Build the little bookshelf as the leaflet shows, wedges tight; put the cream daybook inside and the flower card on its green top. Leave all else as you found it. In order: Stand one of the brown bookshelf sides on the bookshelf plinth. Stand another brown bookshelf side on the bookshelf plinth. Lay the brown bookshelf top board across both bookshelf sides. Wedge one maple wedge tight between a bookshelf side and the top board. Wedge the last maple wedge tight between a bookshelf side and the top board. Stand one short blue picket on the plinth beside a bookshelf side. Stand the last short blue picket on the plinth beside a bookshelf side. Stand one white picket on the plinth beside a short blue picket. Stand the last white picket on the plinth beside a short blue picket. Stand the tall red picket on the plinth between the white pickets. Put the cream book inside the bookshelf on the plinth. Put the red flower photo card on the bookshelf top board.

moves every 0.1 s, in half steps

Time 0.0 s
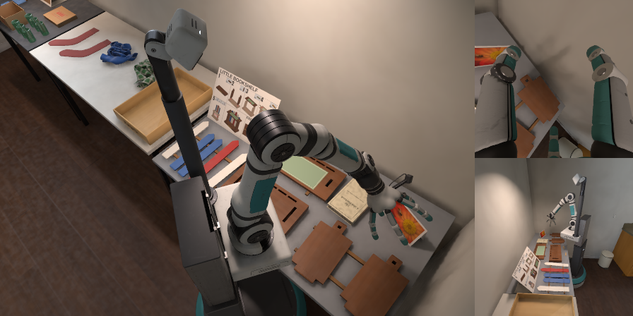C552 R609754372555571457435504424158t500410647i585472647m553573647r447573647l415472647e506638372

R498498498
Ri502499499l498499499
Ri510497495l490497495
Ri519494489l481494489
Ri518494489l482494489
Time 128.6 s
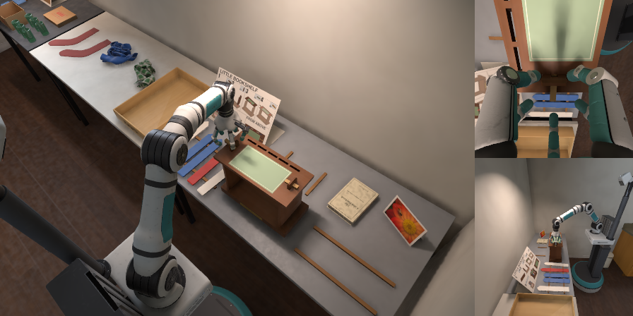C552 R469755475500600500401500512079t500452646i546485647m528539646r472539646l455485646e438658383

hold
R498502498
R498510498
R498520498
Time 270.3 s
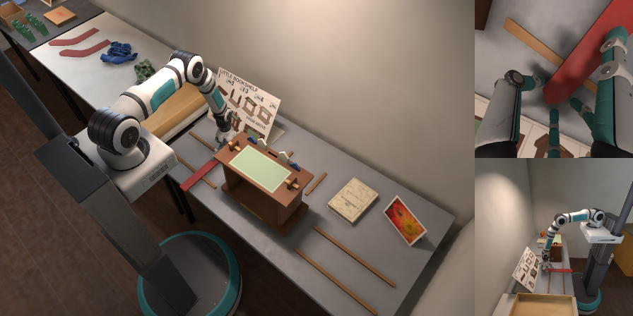C552 R459831524500600500453500588060t500462647i608465633m522531647r478531647l387463629e439673490

R500514498
R500506498
hold
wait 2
Rt500504500m498496500r502496500
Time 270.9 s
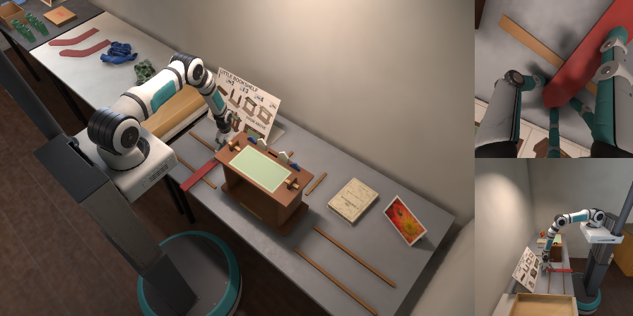C552 R459833524500600500453500588060t500462647i608465633m522531647r478531647l387463629e439676489

Rt500507500m496493500r504493500
Rt500510500m494491500r506491500
Rt500510500m494491500
Rt500503499m498497499r502497499l501500501
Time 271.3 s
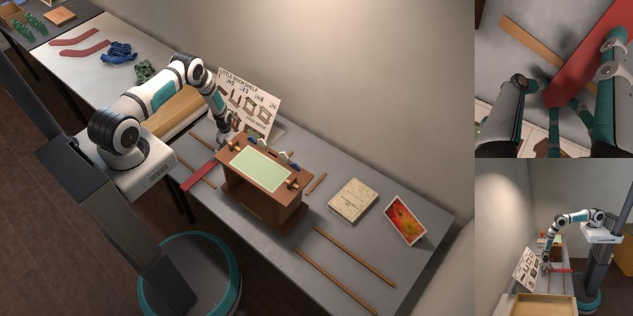C552 R459833524500600500453500588044t500470647i608465633m518525648r483523647l387463629e439676489

Rt500506496i502499499m496494496r503496497l504501504
R500500498t500511494i498500501m494490494r505494496l506502505
Ri495501504l506502505
Rt500511495i494502505m493489495r504494497l506502505
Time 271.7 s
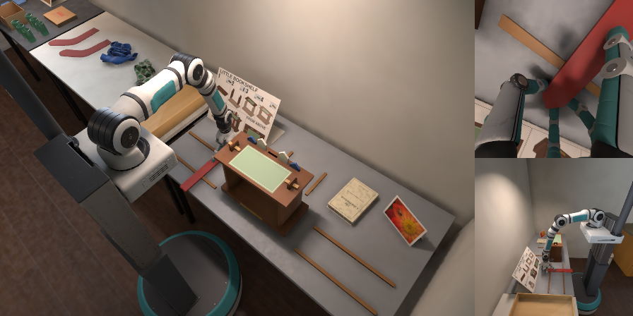C552 R459833524500600500453500588040t500471646i608465634m518525647r485521645l393465634e439676489

Rt500511496i494502505r503495498l506502505
R500494498i494502505l506502504
R500490498i494502505l506502504
R498480496i494502505m494489495l506502504
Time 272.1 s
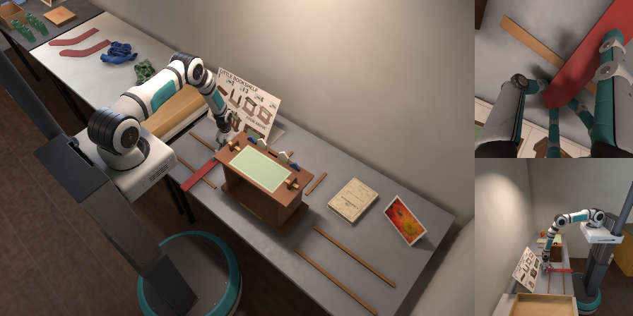C552 R459832524500600500453500588040t500471646i605466636m517525647r485520645l400467639e439675489

R496466494l506503504
R494448492l506503504
R492430490
R488414484t500511495l504501502
